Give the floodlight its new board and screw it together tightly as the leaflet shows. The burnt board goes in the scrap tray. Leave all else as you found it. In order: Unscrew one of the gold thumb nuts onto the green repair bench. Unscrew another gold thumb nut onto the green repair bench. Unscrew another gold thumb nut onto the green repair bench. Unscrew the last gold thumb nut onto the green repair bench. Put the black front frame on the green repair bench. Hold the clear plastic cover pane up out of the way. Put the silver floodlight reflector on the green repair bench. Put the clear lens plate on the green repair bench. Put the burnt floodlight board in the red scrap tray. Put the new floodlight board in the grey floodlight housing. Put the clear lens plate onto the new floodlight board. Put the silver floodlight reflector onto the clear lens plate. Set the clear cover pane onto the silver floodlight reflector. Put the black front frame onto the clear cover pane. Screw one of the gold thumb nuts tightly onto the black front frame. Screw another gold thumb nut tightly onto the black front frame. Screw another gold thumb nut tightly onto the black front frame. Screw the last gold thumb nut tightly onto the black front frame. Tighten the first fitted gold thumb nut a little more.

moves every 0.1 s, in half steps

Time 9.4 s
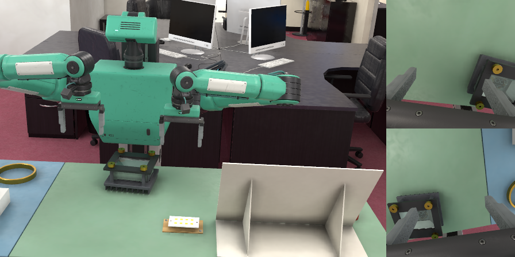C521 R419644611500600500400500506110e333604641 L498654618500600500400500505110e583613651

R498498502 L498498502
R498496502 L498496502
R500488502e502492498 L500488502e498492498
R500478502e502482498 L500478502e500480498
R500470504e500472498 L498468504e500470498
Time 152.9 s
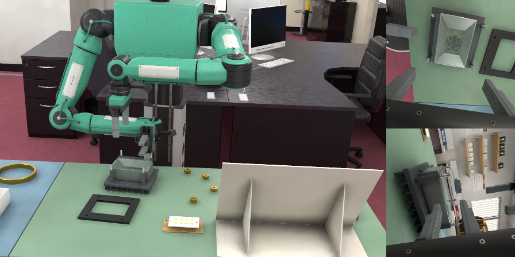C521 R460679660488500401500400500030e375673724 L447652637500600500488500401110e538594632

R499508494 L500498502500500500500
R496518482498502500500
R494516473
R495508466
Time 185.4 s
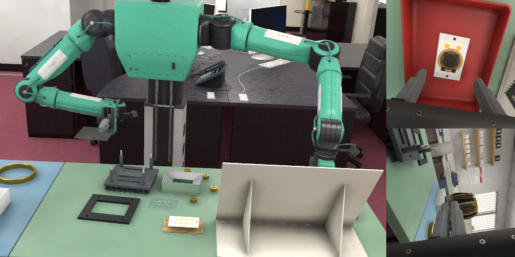C521 R420669683488500401501400500004e336650742 L613687608500600500488500401078e622592690

L402472509500498500500e497490490
L392480506500498500500e491496481
L389482503500498500500e486500472
L391484499500496500500
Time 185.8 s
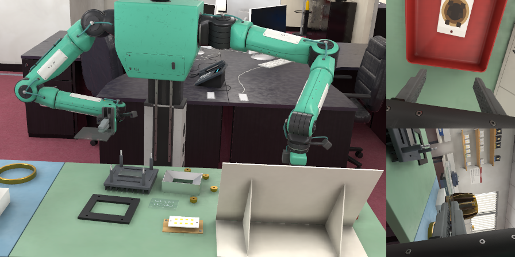C521 R420669683488500401501400500004e336650742 L588682608500600500490500401078e621591687

L392484494
L392484490500498500500
L393482486
L394482480500498500500
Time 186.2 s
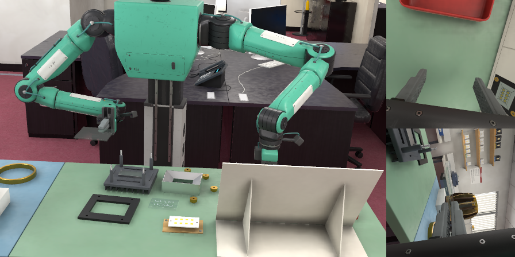C521 R420669683488500401501400500004e336650742 L565679605500600500492500400078e615593678

L394484476e453504436
L395484472500498502500
L399482467500496500500
L400482463
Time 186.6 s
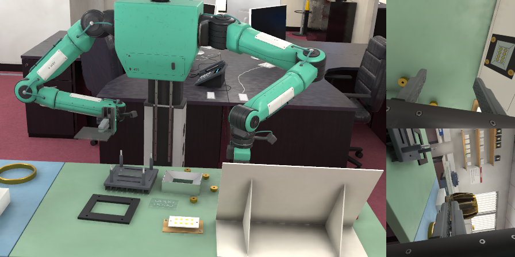C521 R420669683488500401501400500004e336651742 L543676597500600500494500400078e604594664

L402482459
L403486455498498500500
L405492450
L408504446500498500500
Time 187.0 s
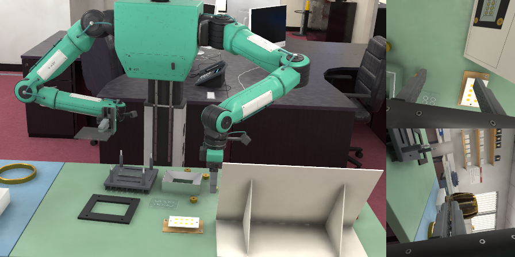C521 R420669683488500401501400500004e336651743 L523674586500600500495500400078e588597650

L414512443500498500500
L415518439498498500500
L419518440498496500500
L435514450
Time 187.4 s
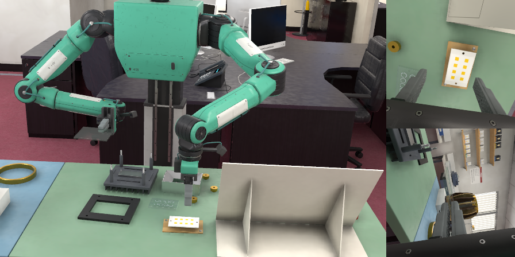C521 R419669683488500401501400500004e336651743 L505678573501600501498501400078e567601640

L457510463498498500500
L479504481
hold
hold
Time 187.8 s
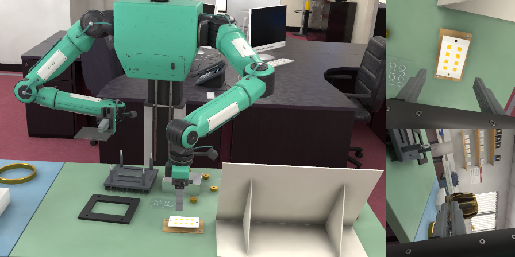C521 R419669683488500401500400500004e336651743 L501679569501600500499500400078e558602637

hold
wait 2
L502498502
hold
L502498502
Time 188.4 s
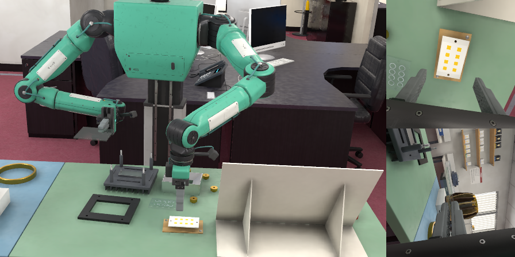C521 R419669683488500401501400500004e336651743 L501679569500600500498500400078e559602637

hold
hold
hold
L510518503
L518540502500502502500
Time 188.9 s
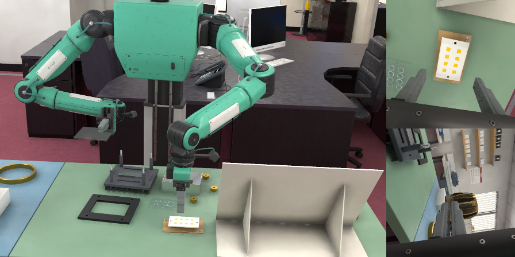C521 R419669683488500401500400500004e336651743 L502682569500600500498500400078e559603637

L518562502
L512566500500502500500
L504556503500502500500
L500536502
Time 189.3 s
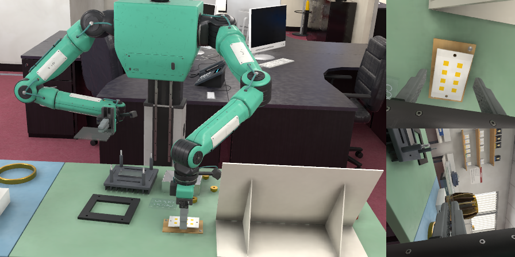C521 R419669683488500401501400500004e336651743 L504694568500600501497501400078e556609639

L500516502
hold
hold
L502498502500500500460
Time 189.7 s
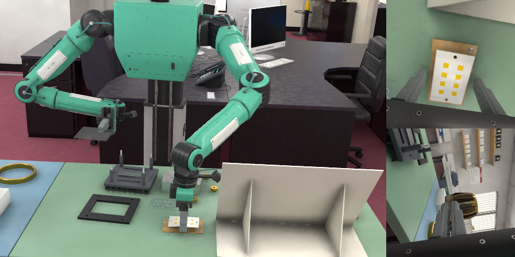C521 R419669683488500401501400500004e336651743 L504697568500600500497500400076e556611639

L502498502500500500460
L501498504500500500460
L501496504498500500490
L500496502498500500490
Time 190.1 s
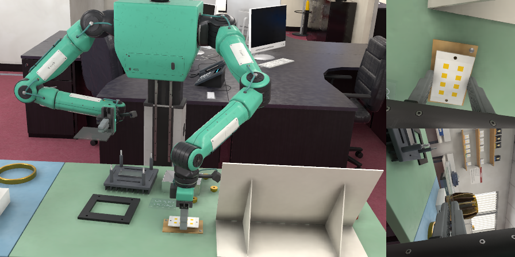C521 R419669683488500401501400500004e336651743 L504697568500600500497500400055e556611639

L500498502500500500490
L500498502
hold
hold
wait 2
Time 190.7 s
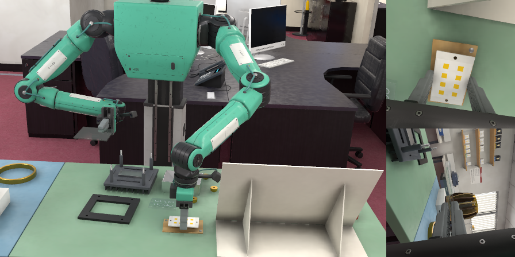C521 R419669683488500401501400500004e336651743 L504697568500600500497500400055e556611639

L495476509
L489456522500502500500
L472448546
L455454573500502500500e524470499
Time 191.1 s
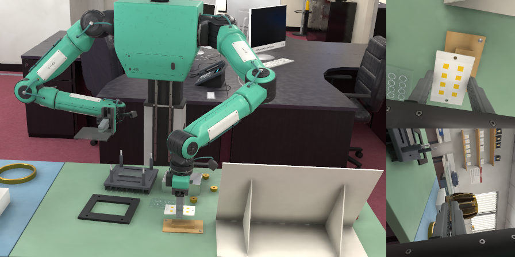C521 R420669683488500401501400500004e336651743 L500688575500600500496500400055e560607639

L445456584500504500500e518474500
L443456588
L443456586502502500500
L443458586502504500500
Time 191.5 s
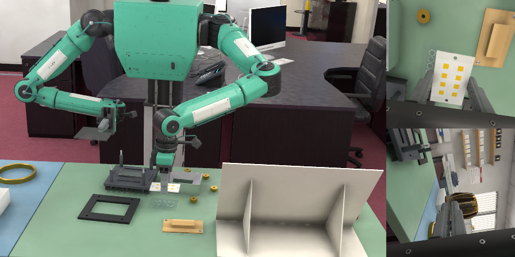C521 R419669683488500401501400500004e336650743 L487679593500600499493499400055e564602639

L441458589
L441460589502502502500
L441466589502502500500
L440470591500504500500
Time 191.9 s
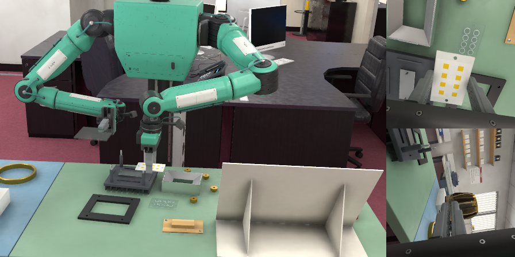C521 R419669683488500401501400500004e336650743 L474672612500600500491500400055e561600638

L440474591500504500500
L440480593
L443496588502504500500
L450520579
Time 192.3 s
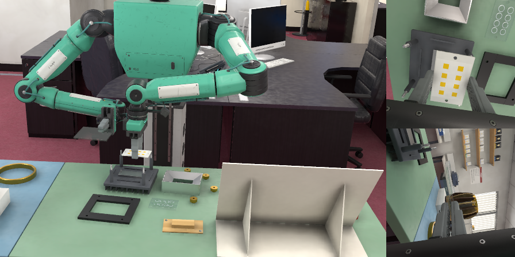C521 R419669683488500401500400500004e336650743 L461670630500600500488500401055e552600635

L467552553
L484574528500502502500
L497572510
L502552502
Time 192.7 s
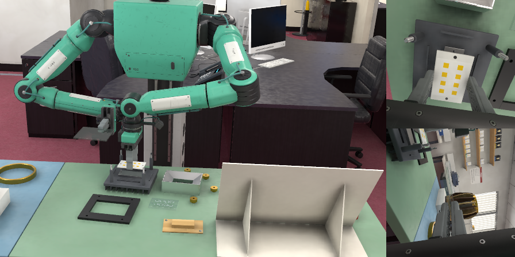C521 R419669683488500401500400500004e336650743 L457684635500600500487500401055e547609636

L502528502
hold
hold
L502498502
L502500502
